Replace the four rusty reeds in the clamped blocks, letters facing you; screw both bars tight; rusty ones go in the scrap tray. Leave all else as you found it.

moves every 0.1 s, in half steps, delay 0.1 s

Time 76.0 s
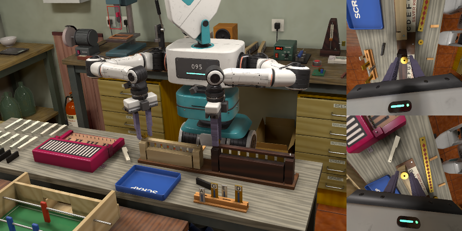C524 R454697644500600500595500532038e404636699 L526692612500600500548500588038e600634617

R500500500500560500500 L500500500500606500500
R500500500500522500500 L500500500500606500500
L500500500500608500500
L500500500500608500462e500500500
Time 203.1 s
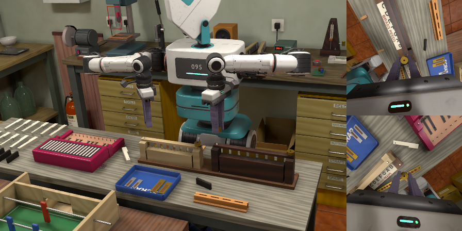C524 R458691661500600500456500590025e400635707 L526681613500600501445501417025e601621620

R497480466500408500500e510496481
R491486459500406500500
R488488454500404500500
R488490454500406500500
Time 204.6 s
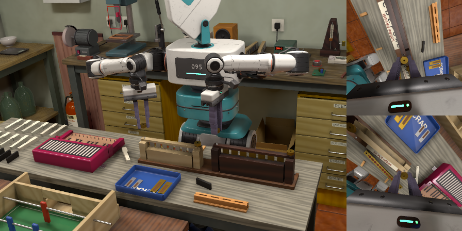C524 R454685644500600500401500486025e405637698 L526680612500600500446500416025e600621620

R500528500 L500530500
R500542502 L498542500
R500546502e495516505 L500546500
R500534500 L500534500
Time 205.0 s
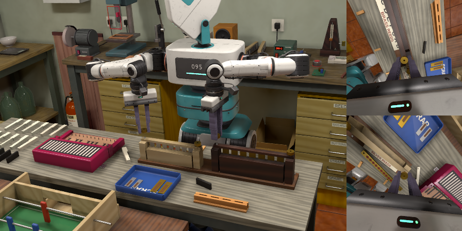C524 R454694644500600500401500486025e404640698 L526689612500600500446500416025e600624619

R500518500 L500518500
R500508500 L500508500
R500506500 L500506500
hold
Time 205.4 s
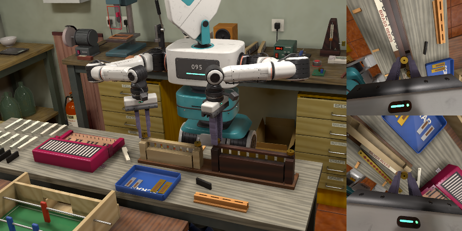C524 R454697644500600500401500486024e404641698 L526692612500600500446500416025e601626619

hold
R500502500500546500500 L500502500500542500500
R500502500500592500500 L500502502500586500500
R500502500500606500500 L500502500502602500500
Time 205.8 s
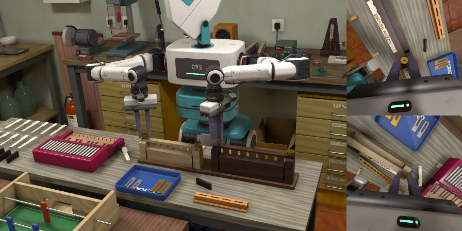C524 R454697644500600500402500520024e404641698 L526692612500600499423500436025e601627619

R500502500500606500500 L500502500502602500500e500506498
R500502500500608500500 L500502500500602500500
R500502500500608500500 L500502500500602500500
R500502500500608500500e502490500 L500502500500602500500
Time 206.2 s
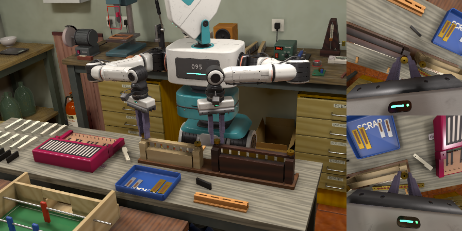C524 R454697644500600500448500585024e404640698 L526692612500600500400500509025e601629618

R500502500500608500500 L500502500500602498500
R500502500500608500500 L500502500500602498500
R500502500500608500500 L500502500500602500500e500506498
R500502500500608500500 L500502500500602500500
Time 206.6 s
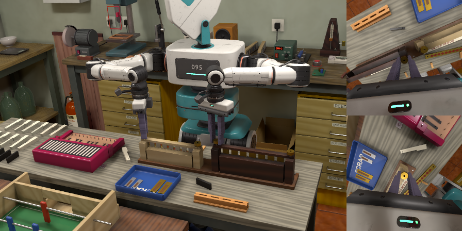C524 R454697644500600500528500596024e404638699 L526692612500600500436500577025e601631618

R500502500500608500500 L500502500498602500500
R498502500500608500500 L500502500498602500500
R498502500500608500500e499490504 L500502500500602498500e498502499
R498502500500608500500 L500502500500602498500
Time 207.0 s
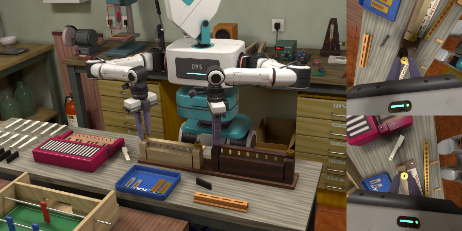C524 R454697644500600500589500545024e404637699 L526692612500600500508500600025e601633617

R500502500500608500500 L500502500498602499500
R500502502500608500500 L500502500498602500500
R500502502500608500500 L500502500500602500500
R500502502500606500500 L500502500498602500500
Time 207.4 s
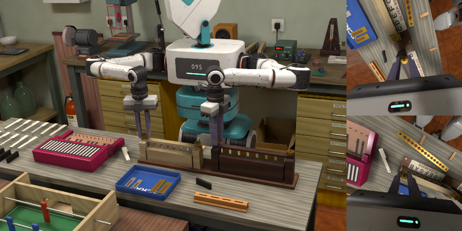C524 R454697644500600500594500465024e404636699 L526692612500600500576500565025e600635617

R500502502500606500500e500486502 L500502500498600500500e500502500
R500502502500608500500 L500502500500600498500
R500502502500608500500 L500502500500602500500
R500502502500608500500 L500502500498602500500
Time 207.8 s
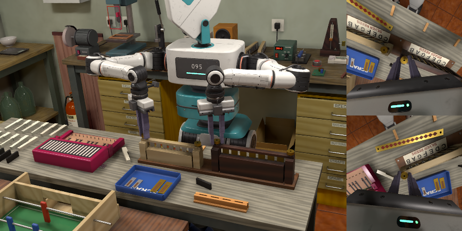C524 R454697644500600500538500408024e404633700 L526692612500600500600500493025e600636617

R500502502500608500500 L500502500498602499500
R500502502500608500500 L500502500500602498500
R500502500500600500514e502488501 L500502500500602498500e498502499
R500502500500564500500 L500502500500602498500
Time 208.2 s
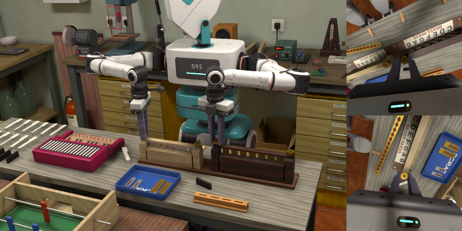C524 R454697644500600500460500408024e404631700 L526692612500600500566500425025e600638616

R500502500500518500500 L500502500500594498512
R500502500500460500500 L500502500498560499500
R502500500500412500500 L500502500498518500500
R500498500500394500500 L500502500500460500500
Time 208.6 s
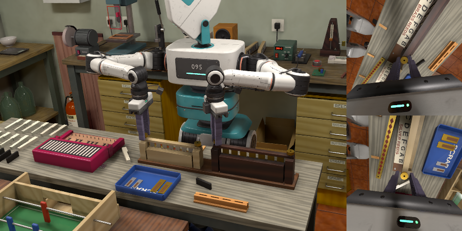C524 R455697644500600500482500402038e404632700 L526692612500600500526500404027e600639616

R500498500500392500500 L500502500500412500500
R500500500500390500500 L500498500500394500500e500486502
R500500500500390500500 L500498500500390500500
R500500500500392500500e500500500 L500498498500390500500
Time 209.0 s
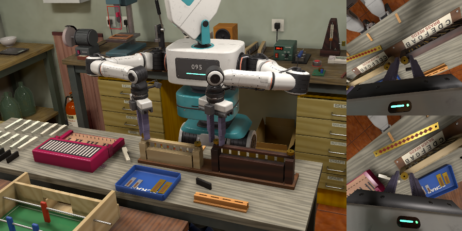C524 R455697645500600500561500421038e404635699 L526692612500600500585500447037e600637617

R500500500500392500500 L500500500500392500500
R500500500500390500500 L500500500500392502500
R500500500500390500500 L500500500500390502500
R500500498500392500500 L500500500500390500500e500486502
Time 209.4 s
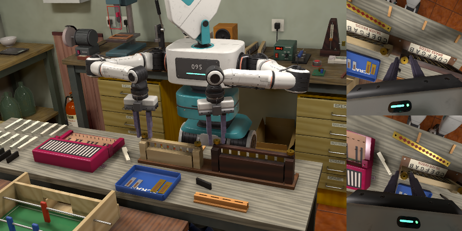C524 R455697645500600500600500492038e404636699 L526692612500600500596500527037e600636617

R500500500500392500500 L500500500500392500500
R500500500500390500500 L500500500500392502500
R500500500500390500500 L500500500500390502500
R500500500500392500500 L500500500500390500500
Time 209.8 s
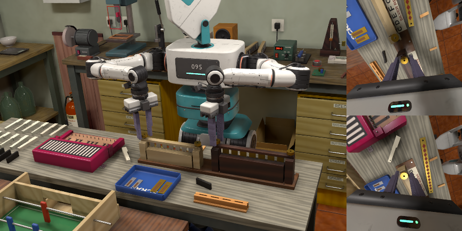C524 R455697644500600500573500568038e404638699 L526692612500600500545500589037e600634617

R500500500500392500500 L500500500500392500500
R500500500502390500500e500500500 L500500500500392502500e503488503
R500500500502390500500 L500500500500390502500
R500500500500392500500 L500500500500390500500
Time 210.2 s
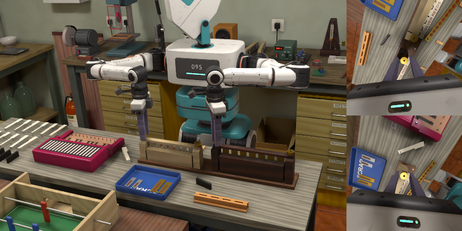C524 R454697644500600500498500600038e404639699 L526692612500600500464500593037e601632618

R500500500500392500500 L500500500500392500500
R500500500500390500500 L500500500500392502500e503486503
R500500500500390500500 L500500500500390502500
R500500500500392500500 L500500500500390500500
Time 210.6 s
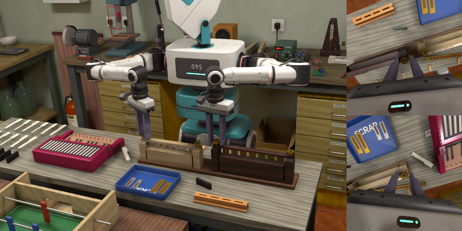C524 R455697644500600500425500566038e404640698 L526692612500600500407500536037e601629618

R500500500500392500500 L500500500500392500500
R500500500500390500500 L500498500500392500500
R500500500500390500462e500500500 L500500502500392500500e501486504
R500500500500392500500 L500500500500390500500
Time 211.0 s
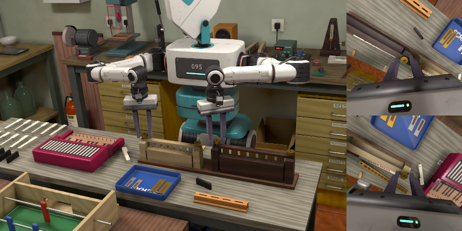C524 R455697644500600500401500488038e404642698 L526692612500600500411500455037e601627618

R500500500500400500500 L500500500500390502463
R500500500500438500500 L500500500500392502500
R500500500500478500500 L500500500500400500500
L500500500502438500500e499488502
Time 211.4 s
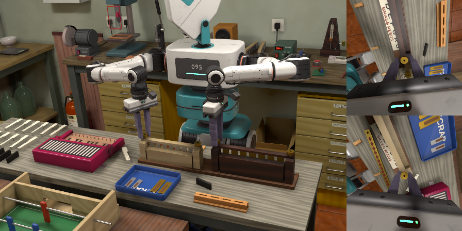C524 R454697644500600500418500443025e404642698 L526692612500600499471499404027e601626619

L500500500502478500500
L500500500500496500500
hold
hold
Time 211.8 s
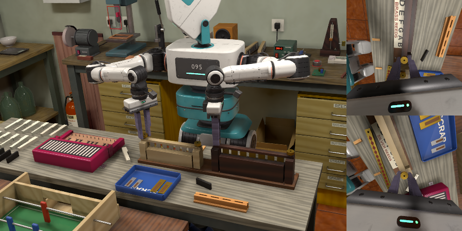C524 R454697644500600500418500443025e404642698 L526692612500600500480500402024e601624619

hold
R500500500500546500500 L500500500500546500500
R500500500500592500500 L502500500500592500500
R500500500500608500500 L502500500500608500500
R500500500500608500500e502488500 L500500500498608500500
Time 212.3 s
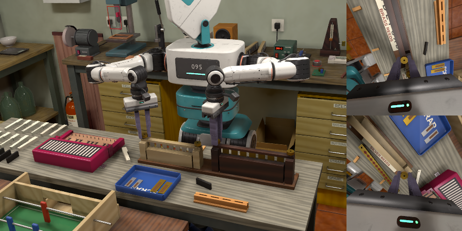C524 R454697644500600500400500495025e404642698 L526692612500600500432500427024e601627619

R500500500500608500500 L500500500498608500500e498506499
R500500500500610500500 L500500500500608498500
R500500500500610500500 L500500500498608500500
R500500500500608500500 L500500500500608500500
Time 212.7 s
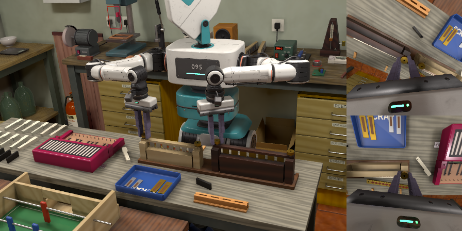C524 R454697644500600500429500571025e403640699 L526692612500600500400500501024e601629618

R500500500500608500500 L500500500500610500500
R500500500500608500500 L500500500500610500500e502504500
R500500500500608500500 L500500500500608500500
R500500500500610500500 L500500500500608500500
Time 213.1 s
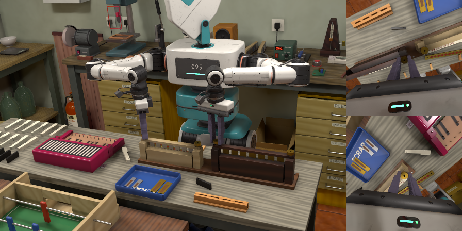C524 R455697644500600500504500600025e403639699 L526692612500600500433500574024e601631618

R500500500500610500500 L500500500500608500500
R500500500500608500500e502488500 L500500500498608500500
R500500500500608500500 L498500500498610500500
R500500500500610500500 L498500500500610498500
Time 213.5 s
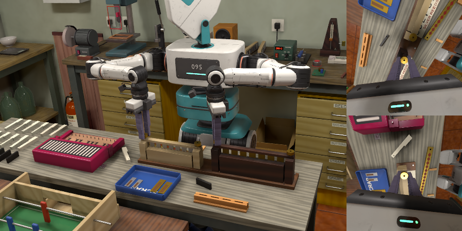C524 R454697644500600500577500564025e403637699 L526692612500600500510500600024e601633617

R500500500500608500500 L498500500500608498500e498502499
R500500502500608500500 L498500500498608500500
R500500502500610500500 L498500500500608500500
R500500502500608500500e500488502 L500500500500608500500
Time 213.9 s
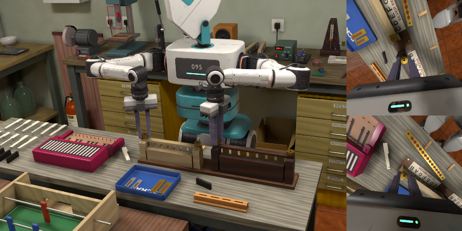C524 R454697644500600500599500486025e404636699 L526692612500600500580500560024e600635617

R500500502500608500500 L500500500498610500500
R500500502500610500500 L500500500498610500500
R500500502500610500500 L500500500500608500500
R500500502500608500500 L500500502500608500500e500500500
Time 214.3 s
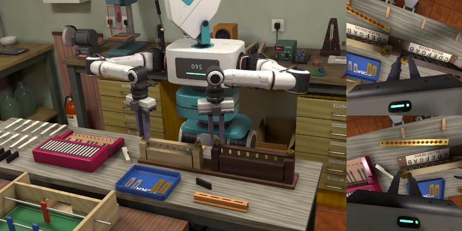C524 R454697644500600500556500417025e404634699 L526692612500600500598500481024e600637616

R500500500500608500500 L500500502498608500500
R500500500500608500500 L500500502498608500500
R500500500500608500500e501484504 L500500500500608498500
R500500500500602500513 L500500500500602498514
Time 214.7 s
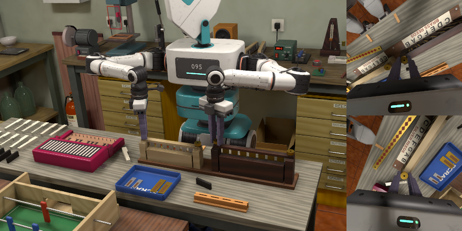C524 R454697644500600500478500403025e404632700 L526692612500600500553500415024e600638616

R500500500500566500500 L500500500500566500500
R500500500500518500500 L500500500500518500500
R500500500500460500500 L500500500500460500500
R500500500500412500500 L500500500500412500500e502490501
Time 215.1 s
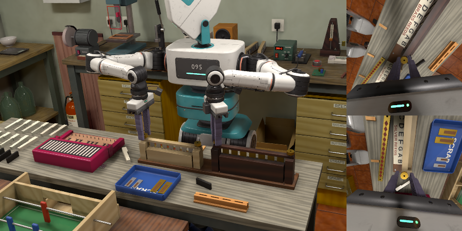C524 R454697644500600500463500407038e404631700 L526692612500600500539500408038e600639616

R500500500500394500500 L500500500500394500500
R500500500500392500500 L500498500500392500500
R500500500500390500500 L500500500500390500500
R500500500500390500500 L500500500500390500500e502490501
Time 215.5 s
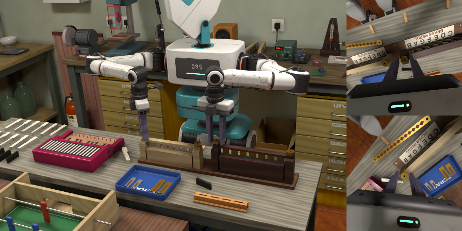C524 R454697644500600500543500410038e404634699 L526692612500600500594500466038e600637616

R500500500500392500500 L500500500500392502500
R500500500500392500500 L500500500500392502500
R500500500500390498500 L500500500500390502500
R500500500500390498500e499502502 L500500500500390500500e502488501
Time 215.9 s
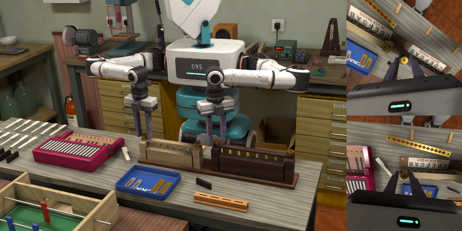C524 R454697644500600500596500471038e404636699 L526692612500600500588500547038e600636617

R500500500500392500500 L500500502500392500500
R500500500500392500500 L500500500500392502500
R500500500500390500500 L500500500500390502500
R500500500500390500500 L500500500500390500500e500488502
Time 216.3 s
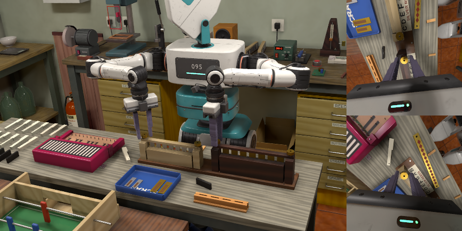C524 R454697644500600500586500552038e404637699 L526692612500600500525500597038e601634617

R500500500500392500500 L500500500500392500500
R500500500500392500500 L500500500500392502500
R500500500500390500500 L500500500500390502500
R500500500500390500500e500502500 L500500500500390500500e500490502
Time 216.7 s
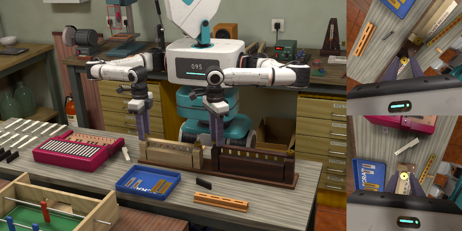C524 R454697644500600500519500598038e403639699 L526692612500600500445500583038e601632617

R500500500500392500500 L500500500500392500500
R500500500500392500500 L500500500500392502500
R500500500500392500500 L500500500500392502500e503488503
R500500500500390500500 L500500500500392500500
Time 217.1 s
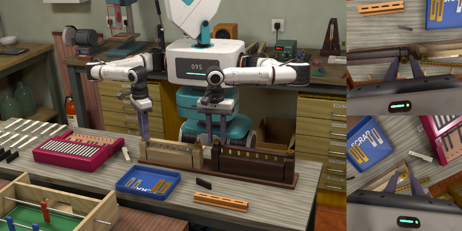C524 R454697644500600500441500580038e403640699 L526692612500600500401500515038e601630618

R500500500502390500500 L500500500500390500500
R500500500502392500500 L500500500500390500500
R500500500500392500500e500500500 L500500500500392500500e501484504
R500500500498390500462 L500500500500392502462
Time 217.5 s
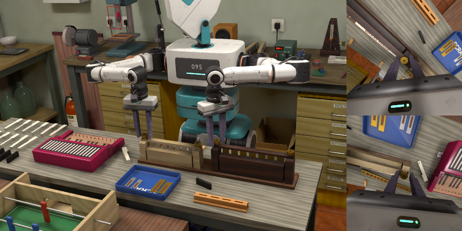C524 R454697644500600500400500510038e404641698 L526692612500600500422500437038e601627619

R500500500500390500500 L500498500500390502500
R500500500500400500500 L500500500502398500500
R500500500500438500500 L500500500502438500500
R500500500500478500500 L500500500500478500500
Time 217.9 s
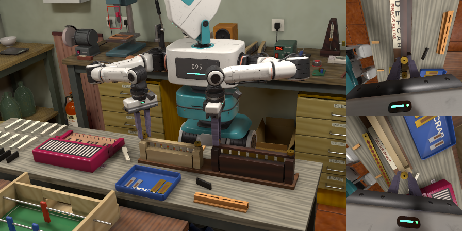C524 R454697644500600500417500445025e404642698 L526692612500600500480500402024e601625619

hold
hold
hold
hold
R500500500500546500500 L500500500500546500500
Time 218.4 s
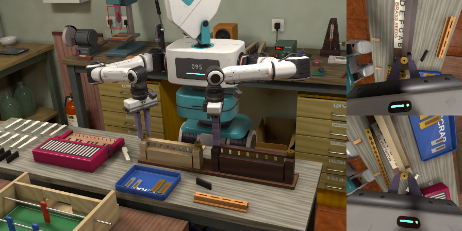C524 R454697644500600500417500444025e404642698 L526692612500600500481500402024e601625619

R500500500500592500500 L500502500500594500500e500506498
R500500500500608500500 L500502500500608500500
R500500500500608500500e499492502 L500502500500608500500
R500500500500608500500 L500500500500608498500
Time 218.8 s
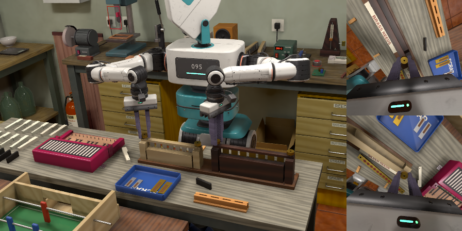C524 R454697644500600500401500516025e403641698 L526692612500600500419500442024e601627619

R500500500500608500500 L500500500500608498500
R500500500500610500500 L500500500500610500500
R500500500500610500500e502488500 L500500500500610500500
R500500500500608500500 L500500500500608500500e500506500
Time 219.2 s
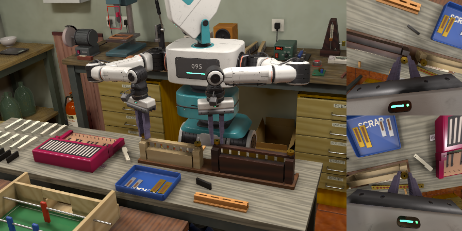C524 R454697644500600500445500584025e403640699 L526692612500600500402500521024e601630618

R500500500500608500500 L500500500500608500500
R500500500500608500500 L500500500500610500500
R500500500500608500500 L500500500500610498500
R500500500500610500500 L500500500498608499500e500506498
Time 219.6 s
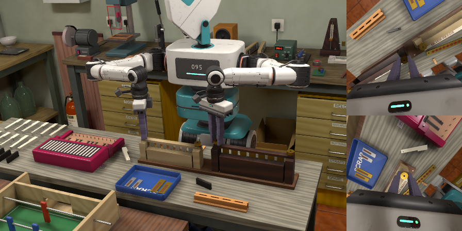C524 R454697644500600500524500597025e403639699 L526692612500600500450500587024e601632617

R500500500500610500500 L500500500498608500500
R500500500500608500500 L500500500500608500500
R500500500500608500500e500486502 L500500500500608498500
R500500500500610500500 L500500500498610499500
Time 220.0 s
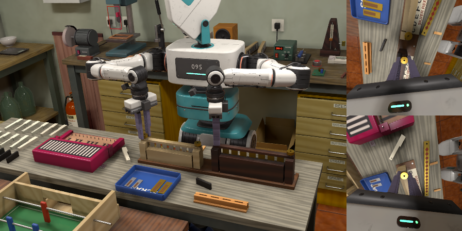C524 R454697644500600500588500547025e403637699 L526692612500600500530500595024e601634617

R500500500500610500500 L500500500498610500500e500502500
R500500500500608500500 L500500500500608500500
R500500500500608500500 L500500500498608500500
R500500500500608500500 L500500500498610500500
